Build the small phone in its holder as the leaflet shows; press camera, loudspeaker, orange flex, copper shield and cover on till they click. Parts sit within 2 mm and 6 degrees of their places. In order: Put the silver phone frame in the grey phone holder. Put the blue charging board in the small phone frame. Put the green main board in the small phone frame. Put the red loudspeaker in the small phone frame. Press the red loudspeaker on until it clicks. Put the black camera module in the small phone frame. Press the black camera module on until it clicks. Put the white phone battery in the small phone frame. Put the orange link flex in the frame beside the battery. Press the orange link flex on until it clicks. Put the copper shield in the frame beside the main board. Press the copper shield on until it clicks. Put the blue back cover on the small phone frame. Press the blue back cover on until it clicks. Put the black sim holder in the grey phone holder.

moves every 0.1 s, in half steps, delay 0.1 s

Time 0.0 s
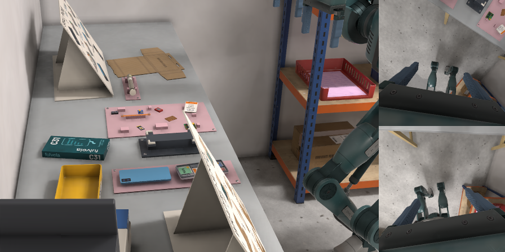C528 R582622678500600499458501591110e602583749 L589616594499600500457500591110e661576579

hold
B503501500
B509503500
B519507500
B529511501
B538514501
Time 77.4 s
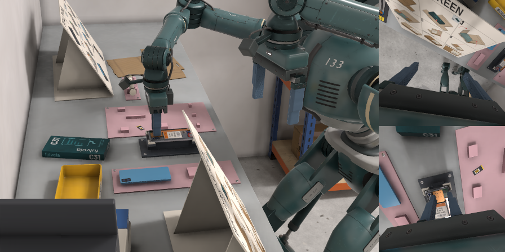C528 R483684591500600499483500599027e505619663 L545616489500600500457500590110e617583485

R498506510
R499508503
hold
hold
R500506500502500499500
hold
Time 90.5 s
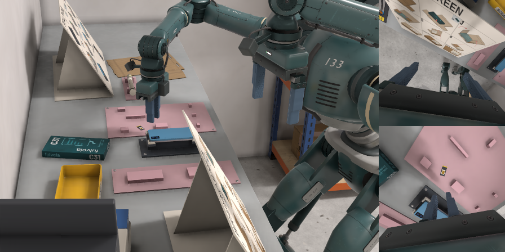C528 R477682609500600500557500582021e510619677 L545616489500600500457500590110e617583485

R455526549501556502500
R473538531500534500500
R488536513500516500500
R497526504
hold
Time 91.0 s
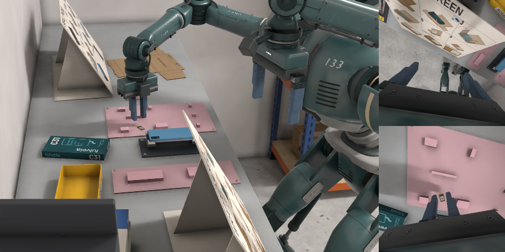C528 R469689618500600500583500556021e511622680 L545616489500600500457500590110e616583485

hold
R500500500
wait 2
R497510499
R496518497
R496520497
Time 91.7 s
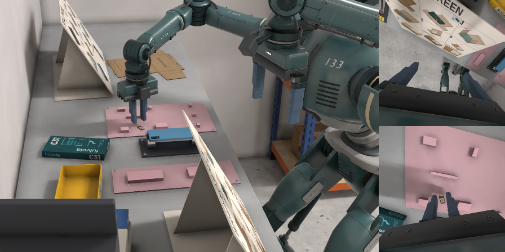C528 R468692618500600500583500556021e511623679 L545616489500600500457500590110e616583485

R497516499
R500512500
R500508500
hold
hold
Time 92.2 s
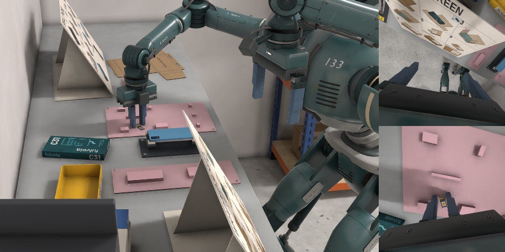C528 R468694618500600500583500556021e510624679 L545616489500600500457500590110e616583485

R502504499500500500489
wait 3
R501504502
R501504502502500499497
hold
hold
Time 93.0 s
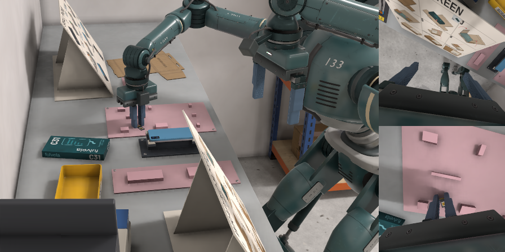C528 R468694618499600500583501556013e510624679 L545616489500600500457500590110e617583485

R503490501
R506474499499502498500
R521460494500508500500
R543460487500516500500
R568474479500526500500
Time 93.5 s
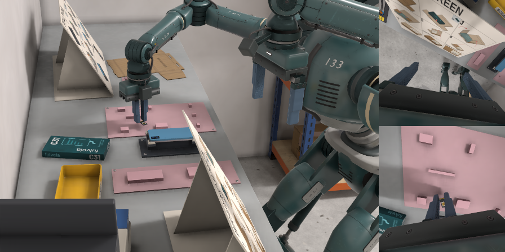C528 R473688617500600500586500552013e512622681 L545616489500600500457500590110e616583485

R586488475500534500500e510482511
R596496472500538500500
R594498473500538500500
R578502477500532500500
R558502482500524500500
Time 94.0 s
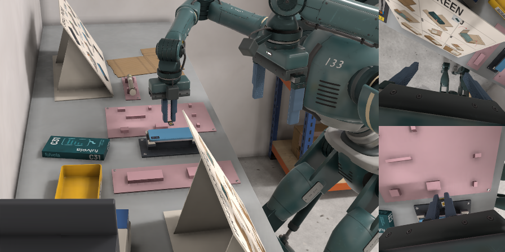C528 R496686610500600500597500523013e513619683 L545616489500600500457500590110e616583485

R534500483
R514500484500506500500
R504500487
R502500490499500498500
hold
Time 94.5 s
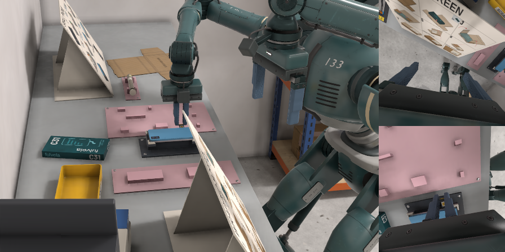C528 R500686607500600500599500517013e512618680 L545616489500600500457500590110e617583485

hold
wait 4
R497500499
R498500496
R500500496
R502500495
